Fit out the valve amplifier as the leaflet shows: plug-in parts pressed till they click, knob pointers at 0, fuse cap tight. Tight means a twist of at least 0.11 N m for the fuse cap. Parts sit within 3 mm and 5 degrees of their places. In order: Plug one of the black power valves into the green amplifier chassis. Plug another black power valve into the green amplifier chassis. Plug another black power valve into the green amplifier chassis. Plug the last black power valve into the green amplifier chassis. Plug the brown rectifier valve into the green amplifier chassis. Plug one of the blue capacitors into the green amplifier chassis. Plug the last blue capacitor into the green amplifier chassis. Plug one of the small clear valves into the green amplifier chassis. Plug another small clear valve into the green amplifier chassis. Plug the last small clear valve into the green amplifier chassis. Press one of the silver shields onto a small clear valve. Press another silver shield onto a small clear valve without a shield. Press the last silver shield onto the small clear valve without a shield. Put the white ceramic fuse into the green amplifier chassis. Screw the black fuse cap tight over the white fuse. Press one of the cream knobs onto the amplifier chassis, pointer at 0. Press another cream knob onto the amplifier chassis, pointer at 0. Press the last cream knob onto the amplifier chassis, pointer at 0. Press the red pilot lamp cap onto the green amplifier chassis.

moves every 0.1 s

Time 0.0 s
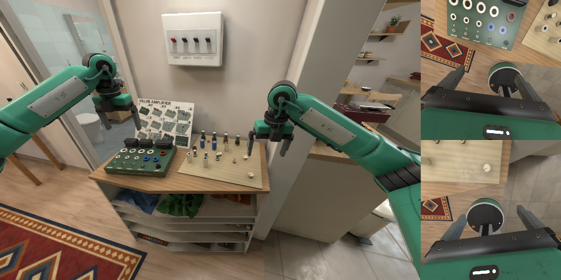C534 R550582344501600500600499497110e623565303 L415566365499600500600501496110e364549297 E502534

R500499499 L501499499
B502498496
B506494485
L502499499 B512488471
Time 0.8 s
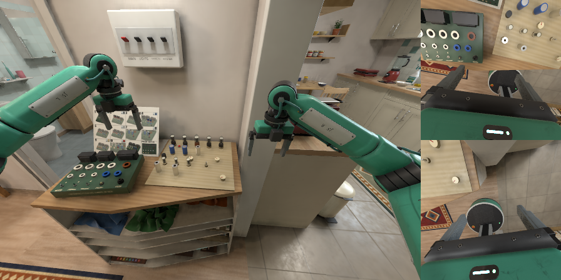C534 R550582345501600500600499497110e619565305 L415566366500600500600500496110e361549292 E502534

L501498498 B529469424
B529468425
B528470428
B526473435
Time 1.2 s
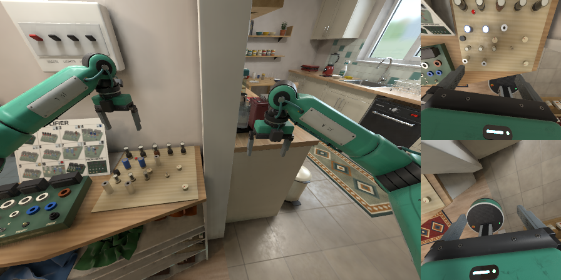C534 R550582344500600500600500497110e619565304 L415566365499600499600501496110e360549292 E502534

B522477444
B517482456
B511488470
B506494485
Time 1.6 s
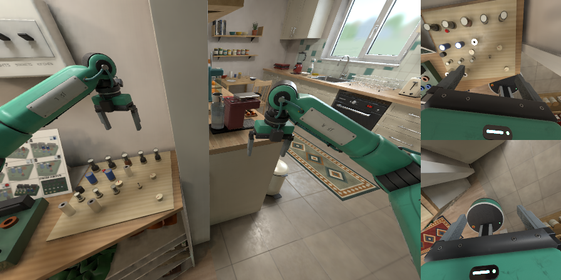C534 R549582344500600500600500497110e621565303 L415565365499600499600501496110e362549296 E502534

hold
hold
hold
hold
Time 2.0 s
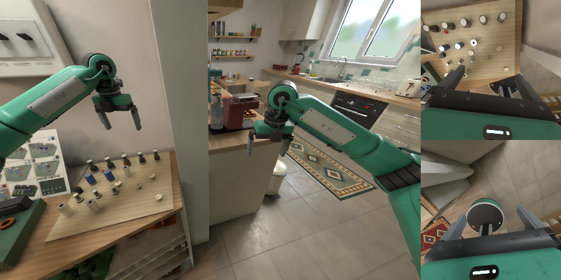C534 R550582344501600500600499497110e623565303 L415566365500600500600500496110e365549298 E502534

hold
hold
hold
hold
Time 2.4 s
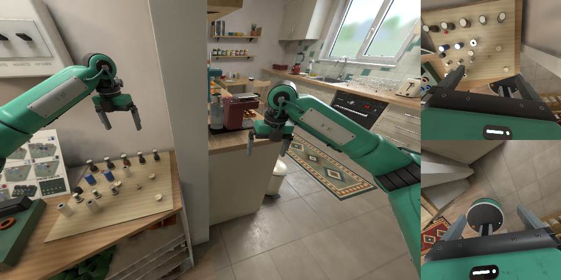C534 R550582344501600500600499497110e623565303 L415566365499600500600501496110e364549298 E502534

E513502
E540505
E575509
E607513
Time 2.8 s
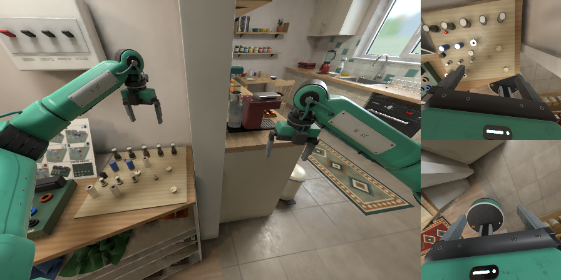C535 R571581333501600500598499479110e635564280 L442565378499600500598501478110e380549321 E512535

E629516
E634517
E624515
E597512
